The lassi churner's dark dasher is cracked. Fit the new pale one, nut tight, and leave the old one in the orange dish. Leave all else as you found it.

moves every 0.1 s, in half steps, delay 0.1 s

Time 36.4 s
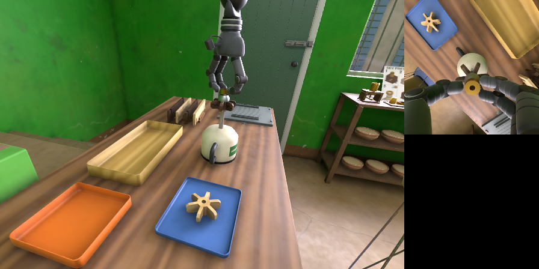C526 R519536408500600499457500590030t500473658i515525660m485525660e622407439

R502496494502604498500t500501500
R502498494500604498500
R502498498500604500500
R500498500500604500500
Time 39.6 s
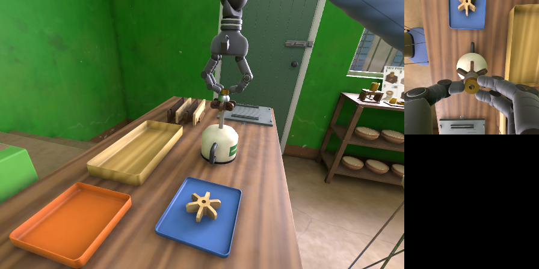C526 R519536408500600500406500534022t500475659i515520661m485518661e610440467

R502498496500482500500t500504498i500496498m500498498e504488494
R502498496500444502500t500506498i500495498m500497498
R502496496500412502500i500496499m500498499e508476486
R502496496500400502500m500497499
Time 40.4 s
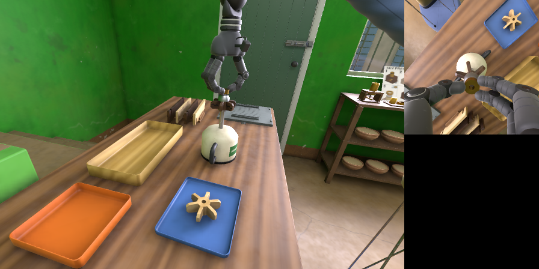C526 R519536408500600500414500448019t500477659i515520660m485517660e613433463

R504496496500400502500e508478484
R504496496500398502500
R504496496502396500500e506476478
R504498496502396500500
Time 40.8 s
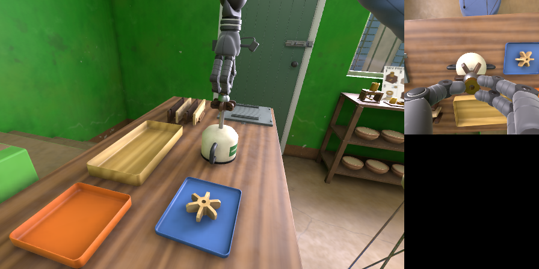C526 R519536408500600499471499404019t500477658i515519660m485517660e615427460

R504498496500396502500e506474476
R504498498500394502500
R504498498500394502500
R502496498500396502500e506476474
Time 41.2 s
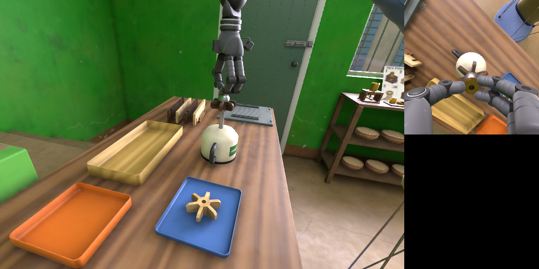C526 R519536408500600500544500410019t500477658i515519660m485517660e617421455

R502498498500396502500
R502498498502394502500
R502498498500396502500e506472468
R502498498500396502500
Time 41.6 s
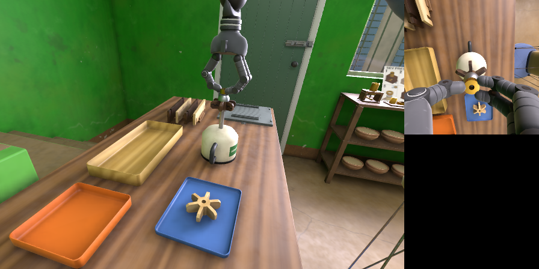C526 R519535408500600500594500465019t500477658i515519660m485517660e619416449

R502498498500396502500
R502498498500394502500
R500498498500394502500e506474464
R500498498500394502500
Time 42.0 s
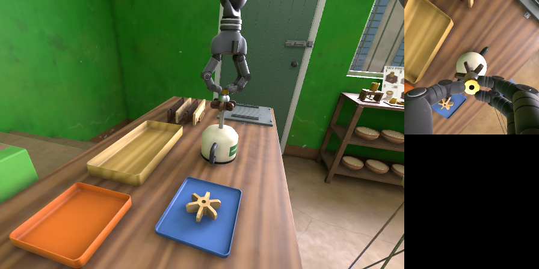C526 R519535408501600500592500540019t500477658i515519660m485517660e621410442

R500498498500392502500
R500498498500394502500e506478460
R500498496498394502500
R500498496498396502500e502486472
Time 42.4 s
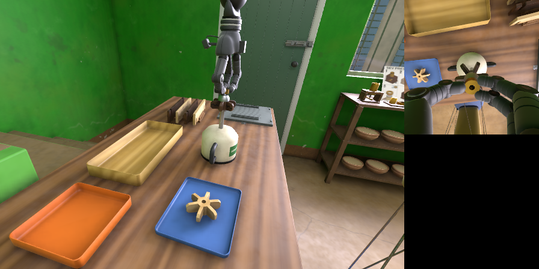C526 R519535408500600500538500592018t500477658i515519660m485517660e622404433

R500496498500400502500e498496490
R500496496500400502500e496502500
R500494496500400500500e496504504
R500494496500408500500t500505498i500492496e496504502
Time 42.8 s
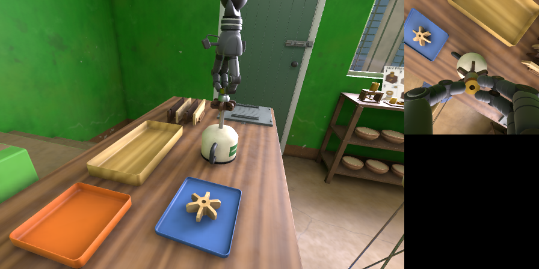C526 R519535408500600500466500594018t500478658i515520660m485517660e623401429

R500496496500444500500
hold
hold
R500494494
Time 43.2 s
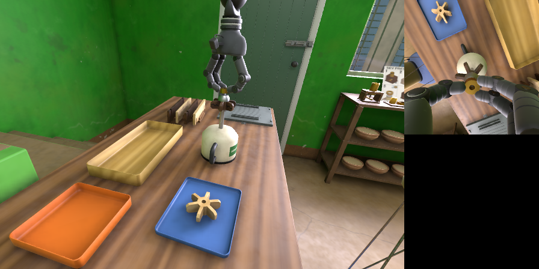C526 R519535408500600500429500571018t500477658i515519660m485517660e624401428

R500488494e498506512
R502478496e500508522
R506460500500508500500e508510536
R516448510500512500500e518516552
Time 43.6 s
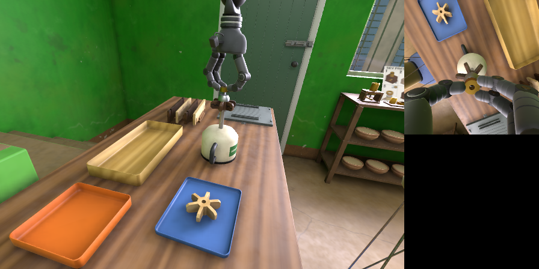C526 R519533408500600500429500571018t500477658i515519660m485517660e624401430

R544454532500520500500e537528588
R574470556500528500500e555538614
R594484573500536498500e573532612
R602492577502542498500
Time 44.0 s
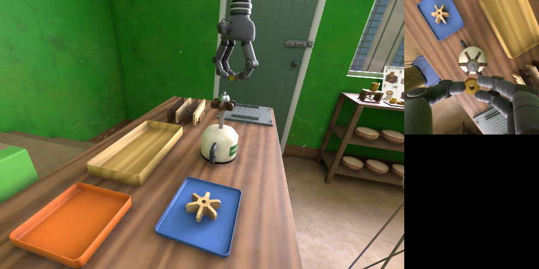C526 R525525412499600500437500578018t500477658i515519660m485517660e633406447

R602500573502546498500
R604510573502550498500
R598530571500550498500e580532572
R590552567500552496500e568540568
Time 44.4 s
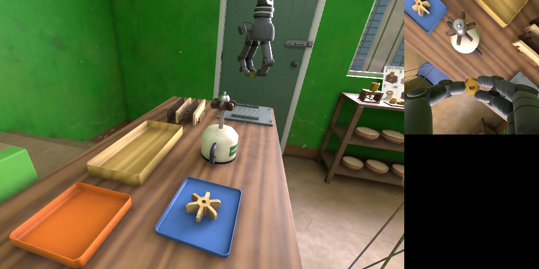C526 R549525431499600500468500595018t500477658i515519660m485517660e653410466

R572580554502552496500e540552566
R554602540502552498500e516560564
R532616522502550498500e488564558
R518620508500548500500e468564546
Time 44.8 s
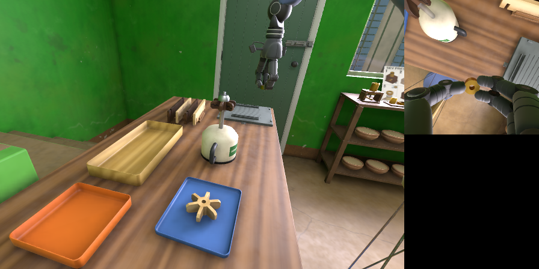C526 R564542443500600500505500600018t500477658i515519660m485517660e663421480

R508628500500546500500e454566540
R504626498500540500500
R502622496500534500500
R502612496502528502500
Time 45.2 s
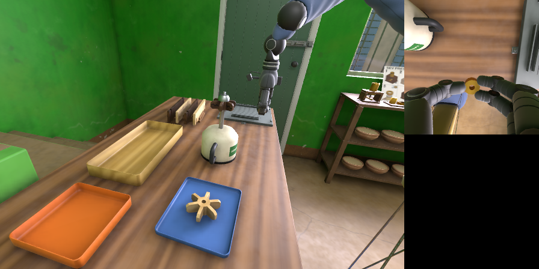C526 R566568445501600500537500593018t500477658i515519660m485517660e654433488

R502590496502518502500e466578538
R502566496500508502500e484588546
R502546498e494578542
R502530498e496556528
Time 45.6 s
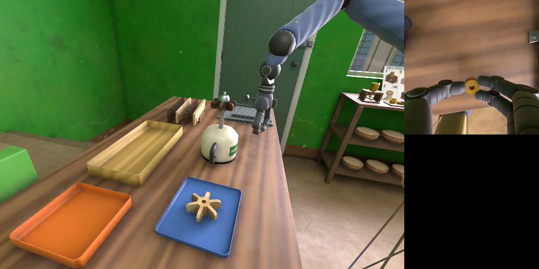C526 R566588445501600500550500587018t500477658i515519660m485517660e646449495

R500514498
hold
hold
hold
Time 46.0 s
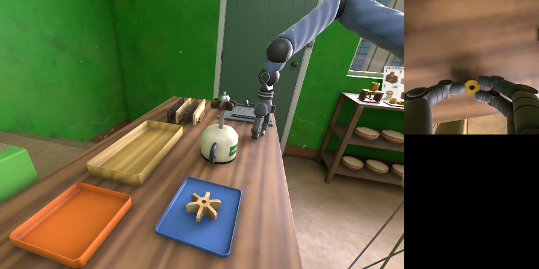C526 R566593445500600500550500587018t500477658i515519660m485517660e645456499

Rt500504499i500492495
R500502498e502516508
R500506496e502528514
R502510498e500534516
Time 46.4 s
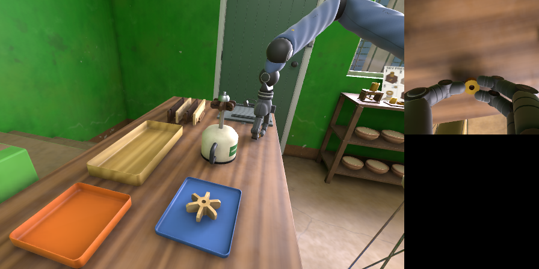C526 R566594445500600500550500587019t500477658i515519660m485517660e645457499

R502508498e502532516
R500508498e502532516
R500508498e502536516
R502496498e500496498
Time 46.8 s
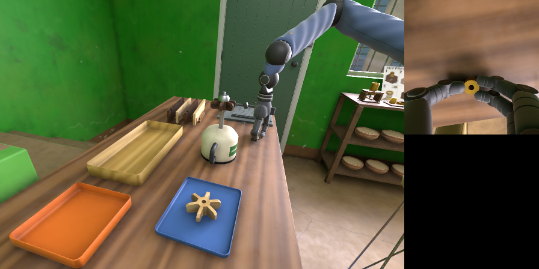C526 R566596445500600500550500587019t500476659i515519659m485516659e645462502

hold
hold
hold
hold
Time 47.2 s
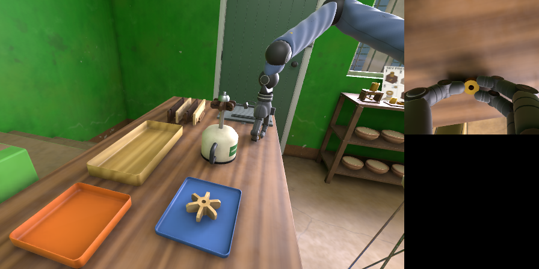C526 R566595445500600500550500587019t500476659i515519659m485516660e645461501

hold
R500494496t500503499i500496498m500497499e504514508
Rt500500499i500499500m500499500e504520510
Rt500498500i500502500m500502500
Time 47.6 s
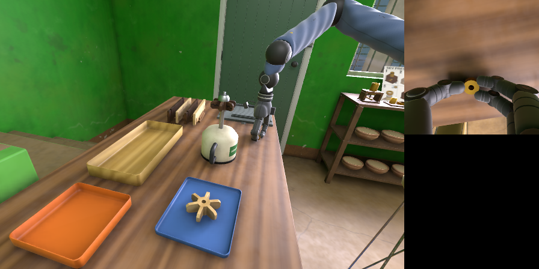C526 R566595445500600500550500587019t500476659i515519659m485516660e645462502

Rt500497500i500503500m500503500
R500496498t500496500i500504500m500505500
Rt500493500i500508500m500511500
Ri500509500m500512500
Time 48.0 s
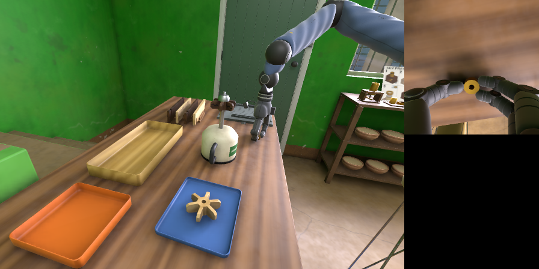C526 R566595445500600500550500587026t500472659i515522660m485520660e645463502

R500494498m500509500
R502478498t500499500e512512508
R502454498e520504508
R502424498e526480500
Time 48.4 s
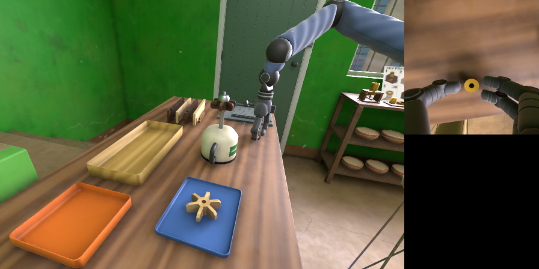C526 R566592445500600500550500587040t500467658i515530660m485530660e646464503

R500394498500498500500e532456492
R500376496500496500500e536446486
R500364498502494500500e538440482
R498360498502494498500e534440478
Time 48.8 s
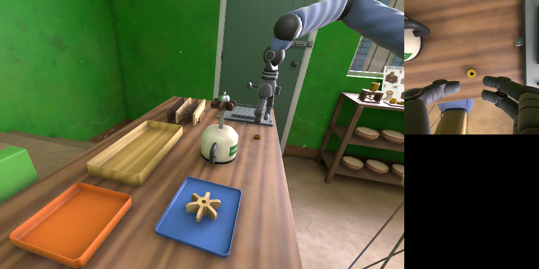C526 R566570445499600500548501588040t500468659i515530660m485530660e653456502

R494360494500492498500e526440474
R482362484500490498500e510436466
R468368472500490498500e488432454
R442388452500490498500e454434442
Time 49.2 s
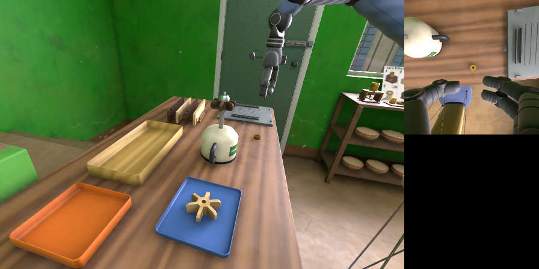C526 R564542443499600500543501590040t500468659i515530660m485530660e659443496

R420412434500492498500e426442434
R404444423502492498500e404456431
R396468417500490500500e394470429
R393486413500490500500e392482429
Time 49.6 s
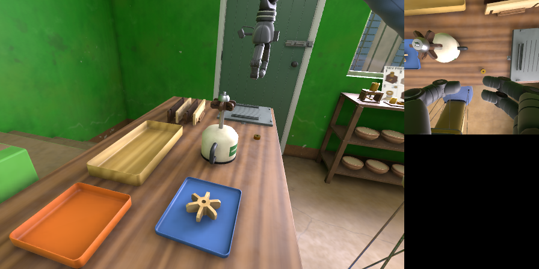C526 R547526430500600500537500593040t500468659i515530660m485530660e646430482

R393496413500492500500e394488427
R400504417500494502500e409474413
R412510427e429466412
R442520450500498504500e450486444
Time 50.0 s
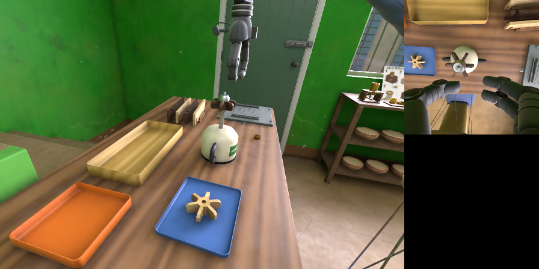C526 R528526415501600500532499595040t500468659i515530660m485530660e624424464

R472530474
R490526494
hold
hold
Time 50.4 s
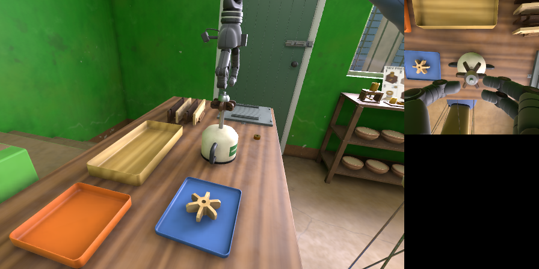C526 R519531408500600500531500595040t500468659i515530660m485530660e617423457

hold
R502516494
R502536496
R502546498
